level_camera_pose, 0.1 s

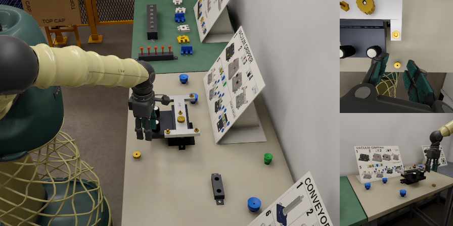R -108 889 955, 0 100 0, -23 0 -97, 48. Camera 1017, -2 65 76, 100 3 0
R473722489500600500477500403048

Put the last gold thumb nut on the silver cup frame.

R467728487500600500516500401048
